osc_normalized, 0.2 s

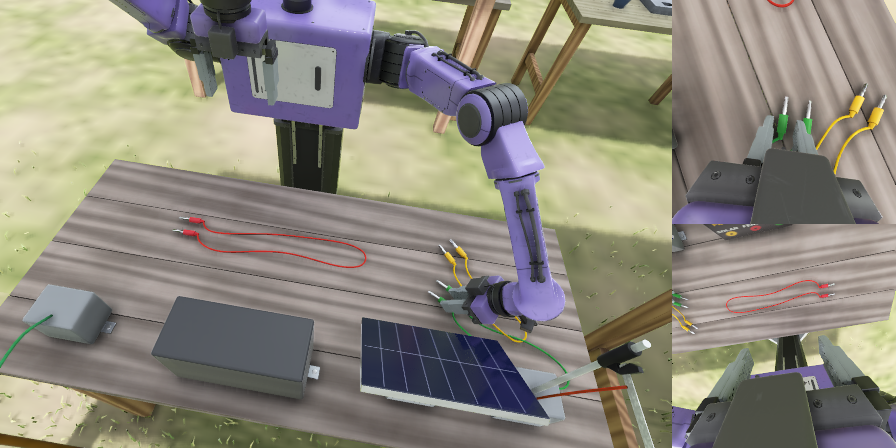R 357 -31 422, 0 0 -100, 0 -100 0, 94. L 480 440 34, -29 -46 -84, -85 53 0, 30. Base. Camera 864 178 772, -60 -3 -80, -14 99 6

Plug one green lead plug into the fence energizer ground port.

[0.000, 0.000, 0.000, 0.000, 0.000, 0.000, -1.00, 0.000, -0.006, -0.047, 0.000, 0.000, 0.000, 0.36, 0.000, 0.000, 0.000]
